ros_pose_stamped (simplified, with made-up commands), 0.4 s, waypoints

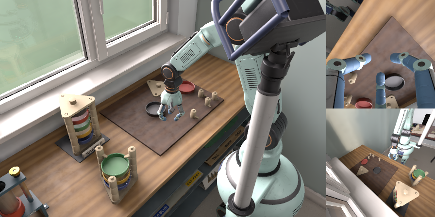R 389 48 182, 0 1 -100, 98 21 1, 41, tips 0 -28 146, 25 15 147, -25 14 146. Base. Camera -195 761 1041, 50 -56 -66, -74 -67 2
pose: {position: {x: 0.3894, y: 0.0483, z: 0.1815}, orientation: {x: -0.627, y: -0.779, z: -0.006, w: 0.002}}
gripper: {position: 0.0414}
thumb: {thumb_x: 0.0000, thumb_y: -0.0284, thumb_z: 0.1464}
index: {index_x: 0.0248, index_y: 0.0146, index_z: 0.1469}
middle: {middle_x: -0.0251, middle_y: 0.0144, middle_z: 0.1465}
base: {forward: 0.0000, left: 0.0000, turn_left: 0.000}

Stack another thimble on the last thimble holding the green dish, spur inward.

pose: {position: {x: 0.4041, y: -0.0986, z: 0.1359}, orientation: {x: -0.585, y: -0.811, z: 0.001, w: -0.001}}
gripper: {position: 0.0416}
thumb: {thumb_x: 0.0000, thumb_y: -0.0286, thumb_z: 0.1464}
index: {index_x: 0.0254, index_y: 0.0144, index_z: 0.1469}
middle: {middle_x: -0.0256, middle_y: 0.0151, middle_z: 0.1465}
base: {forward: -0.0001, left: 0.0001, turn_left: 0.000}
